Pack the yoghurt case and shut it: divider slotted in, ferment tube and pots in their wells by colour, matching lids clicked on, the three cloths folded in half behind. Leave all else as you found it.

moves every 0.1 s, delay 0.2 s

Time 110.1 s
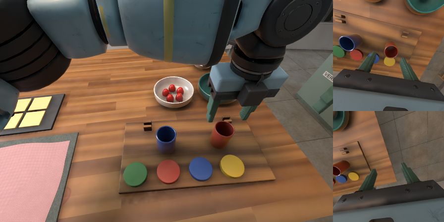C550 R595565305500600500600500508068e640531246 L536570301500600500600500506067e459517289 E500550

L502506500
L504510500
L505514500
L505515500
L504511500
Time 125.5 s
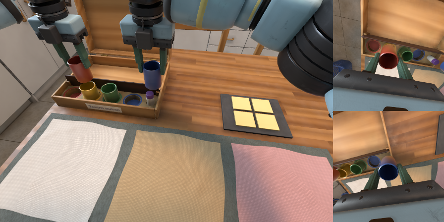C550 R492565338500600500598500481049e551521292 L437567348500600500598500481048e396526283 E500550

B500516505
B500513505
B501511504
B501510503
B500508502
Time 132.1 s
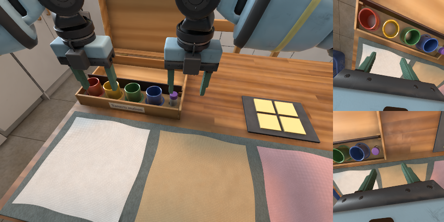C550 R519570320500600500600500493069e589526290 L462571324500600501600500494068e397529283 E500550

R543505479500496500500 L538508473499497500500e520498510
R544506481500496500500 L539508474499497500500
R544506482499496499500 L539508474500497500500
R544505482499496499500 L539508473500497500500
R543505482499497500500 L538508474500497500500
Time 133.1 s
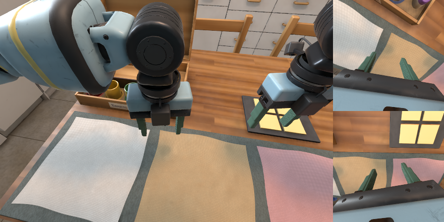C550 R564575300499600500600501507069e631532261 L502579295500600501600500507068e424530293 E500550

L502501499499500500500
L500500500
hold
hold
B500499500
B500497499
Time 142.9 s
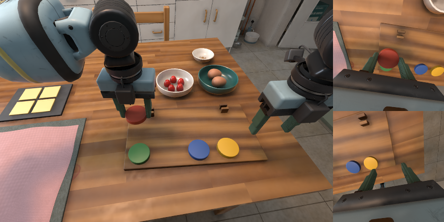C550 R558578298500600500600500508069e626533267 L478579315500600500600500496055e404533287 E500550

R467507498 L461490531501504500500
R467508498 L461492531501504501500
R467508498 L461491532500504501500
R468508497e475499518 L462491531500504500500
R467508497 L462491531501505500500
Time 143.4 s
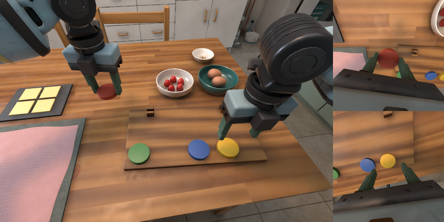C550 R540582296500600499600500507069e613533279 L457574332500600499599500487055e397531284 E500550

R468507498501500500500 L462491530501505500500
R476505498 L471494523501503500500
R484503498 L482496515501502500500
R492502499 L492497508
hold
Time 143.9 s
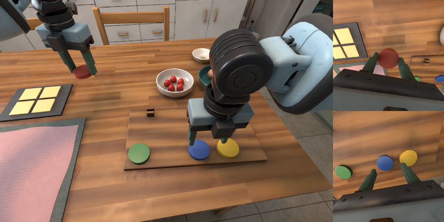C550 R525586295501600500600499507069e601534286 L439571347501600499598499480055e397530283 E500550

L500500500500500501500
hold
hold
R500504500
R500509500
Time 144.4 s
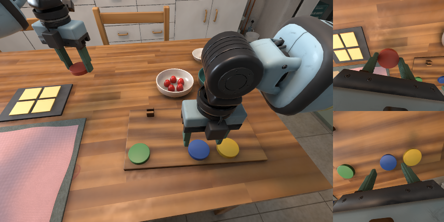C550 R523586295500600500600500507069e600534287 L437570348500600500598500479055e397530283 E500550

R500514500
R500517500
R500519500
R500517500
R499513500e501504500
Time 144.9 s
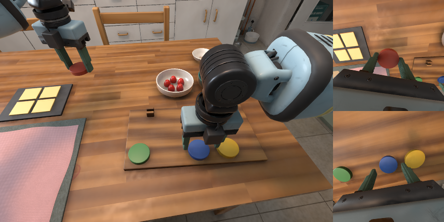C550 R523592295500600500600500507069e600537287 L437570348500600500598500479055e397530283 E500550

R500509500
hold
R500501500
hold
hold
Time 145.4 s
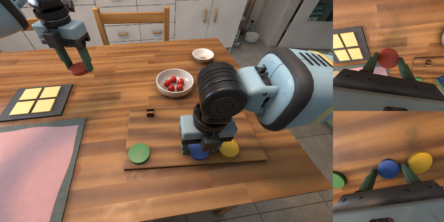C550 R523598295500600500600500507069e600540287 L437570348500600500598500479055e397530283 E500550

R500500500500501501460
R500500500500501501460
R500500500500500500460
R500500500500500499490
R500500500500500500490
R500500500500500500490
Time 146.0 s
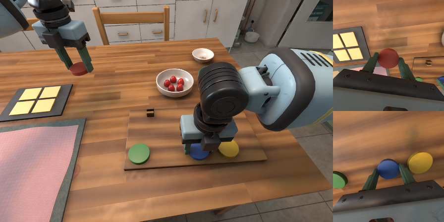C550 R523598295500600500600500507056e600540287 L437570348500600500598500479055e397530283 E500550

hold
hold
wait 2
R500489500
R499477501
R496470505
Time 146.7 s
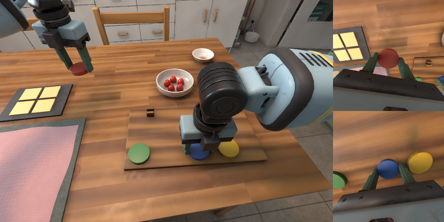C550 R523598295500600500600500507056e600539287 L437570348500600500598500479055e397530283 E500550

R492470511499501500500
R485476520499504500500
R478482528500506500500e475487509
R475486532500506500500 Le500497500
R474487534501506500500
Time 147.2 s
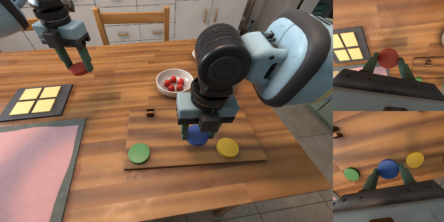C550 R518583302500600499600500503056e592532289 L437570348500600500598500479055e397530283 E500550

R475488533501506500500
R475488534501506500500
R474488534500506501500
R474488534500506501500
R474488533501505500500
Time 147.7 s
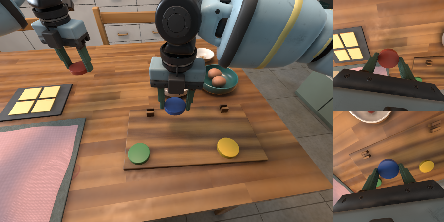C550 R504576320500600499600500491056e574528293 L437570348500600500598500479055e397529283 E500550

R476488532501505500500
R481490526501505500500
R488494517501503500500
R494497508
hold
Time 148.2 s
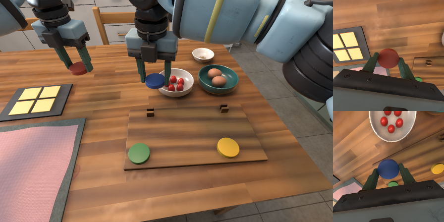C550 R492570336500600499598500481056e554526293 L437570348500600500598500479055e397529283 E500550

hold
hold
hold
B500502501
B501505501
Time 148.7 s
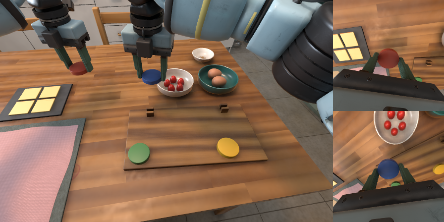C550 R491569337500600500598500481056e553526293 L437570348500600500598500479055e397529283 E500550

B501507502
B501509503
B502511504
B502513504
B502516505
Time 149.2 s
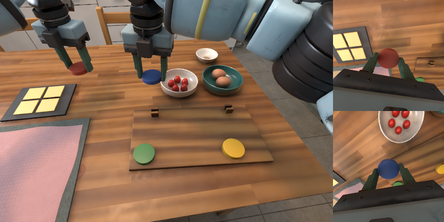C550 R491569337500600500598500481056e553526293 L437570348500600500598500479055e397529283 E500550

B502518505
B503519506
B503521507
B503523507
B503526508
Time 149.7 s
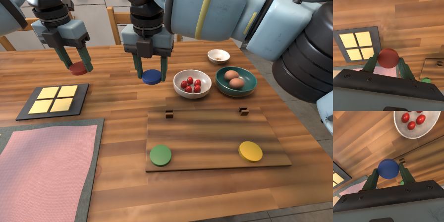C550 R491569337500600500598500481056e553526293 L437570348500600500598500479055e397529283 E500550

B504528509
B504529509
B504530509
B504531510
B505533511
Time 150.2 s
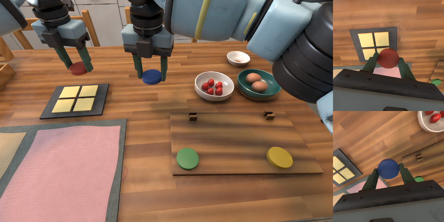C550 R491569337500600500598500481056e553526293 L437570348500600500598500479055e397529283 E500550

B505535511
B505535511
B505536511
B505537512
B505538512
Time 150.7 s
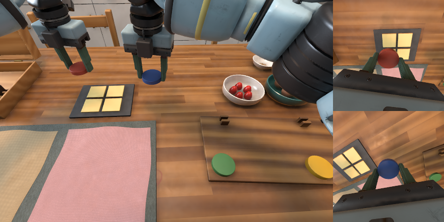C550 R491569337500600500598500481056e553526293 L437570348500600500598500479055e397529283 E500550

B505539512
B505539512
B505540513
B505540513
B505540513
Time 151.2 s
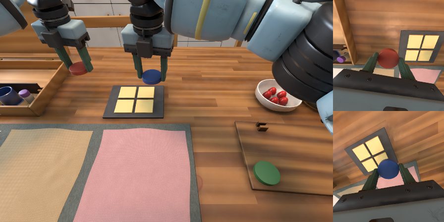C550 R491569337500600500598500481056e556526292 L437570348500600500598500479055e400529283 E500550

B506540512
B506540512
B505540512
B505540513
B505539513
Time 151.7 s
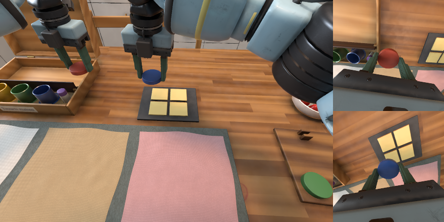C550 R491569337500600499598500481056e553526293 L437570348500600500598500479055e397529283 E500550

B505538512
B505538512
B505537511
R500500500 B505536511
B505535511
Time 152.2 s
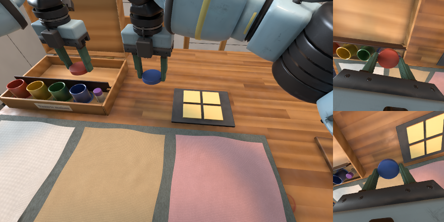C550 R491569337500600500598500481056e553526293 L437570348500600500598500479055e397529283 E500550

B505534511
B504532510
B504530510
B504528509
B504527509
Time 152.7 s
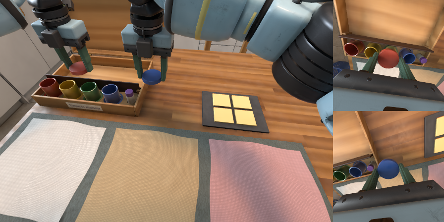C550 R491569337500600500598500481056e554526293 L437570348500600500598500479055e397529283 E500550

B503526508
B503524507
B503522507
B503520506
B503518506
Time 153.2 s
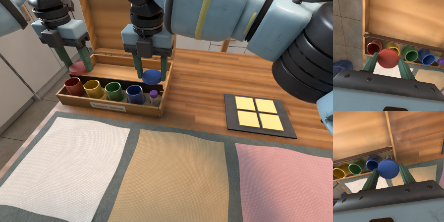C550 R491569337500600500598500481056e553526293 L437570348500600500598500479055e397529283 E500550

B502516505
B502514504
B502512504
B501510503
B501507502
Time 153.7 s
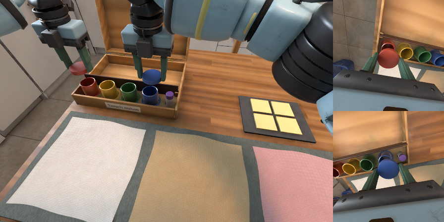C550 R491569337500600500598500481056e553526293 L437570348500600500598500479055e397529283 E500550

B501505501
hold
hold
hold
R501503500 L502503500
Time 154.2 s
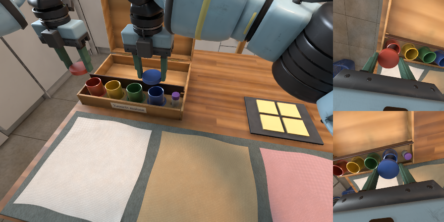C550 R491569337500600500598500481056e553526293 L437570348500600500598500479055e397529283 E500550

R502507501 L504507502
R503510501 L506510503
R503511501500501500500 L507511502
R503513501 L507512502
R502513500 L506512502
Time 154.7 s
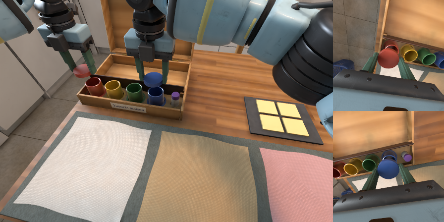C550 R492573337500600500598500481056e555528293 L440574349500600500598500479055e398531284 E500550

R501513500 L504513502
R501512501 L501513501
R500510500 L500511500
R500507500501500500500 L500508500
R500503500
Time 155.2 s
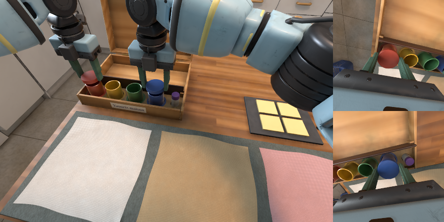C550 R493580338500600499598500480056e556532294 L441580349500600500598500479055e399534285 E500550

hold
hold
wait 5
L500500499
L500501499
L500502499
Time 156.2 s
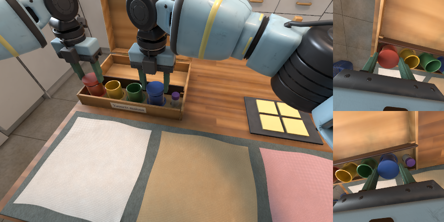C550 R493581338500600500598500480056e557532294 L441581349500600500598500479055e399534285 E500550

L500502499
L500502500
L500503500
L500504500
L500504500
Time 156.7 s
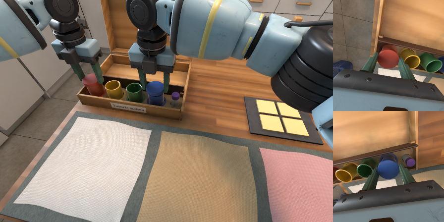C550 R493581338500600500598500480056e556532294 L441582349500600500598500479055e399535285 E500550

L500503500
L500503500
L500504500
L500504500
L500504500
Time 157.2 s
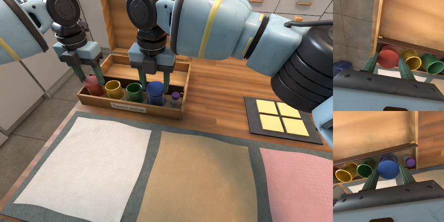C550 R493581338500600500598500480056e556532294 L442584349500600500598500479055e399536285 E500550

L500505500
L500500500
hold
hold
hold
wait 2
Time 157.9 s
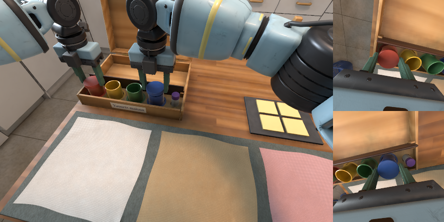C550 R493581338500600500598500480056e556532294 L442584349500600500598500479055e399536285 E500550

L500501500
L500503500
L500506500
L499509500
L499510500
L499510500
L499511500
hold
L499512500
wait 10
R500502502
R500503502
R500504501
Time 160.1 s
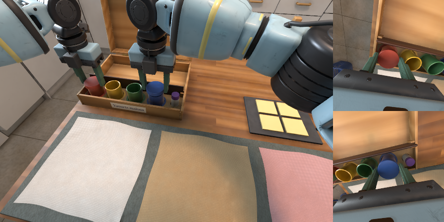C550 R493581338500600501598500480056e556532294 L442584349500600500598500479055e398537285 E500550

R500504501
R499504501
R499504501
R499504501
R500505501
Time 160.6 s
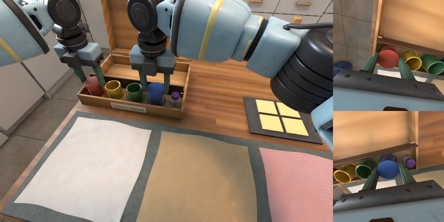C550 R493582338500600501598500480056e556533294 L442584349500600500598500479055e398537285 E500550

R500505501
R499504501
R499504501
R500504501
R500505501
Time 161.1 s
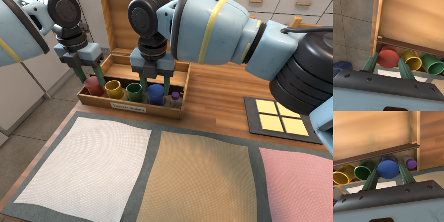C550 R493584338500600501598500480056e557534295 L442584349500600500598500479055e398537285 E500550

R500507501
R500501501 L500501501500500500500
hold
hold
hold
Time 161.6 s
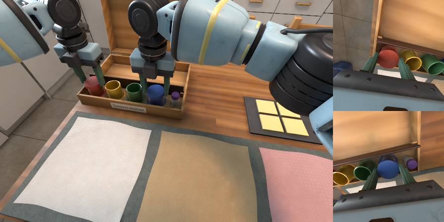C550 R493584338500600500598500480056e557534294 L442584349500600500598500479055e399537285 E500550

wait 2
R500502500
R500504500
R500507501
R500509501
R500510500
R500511500
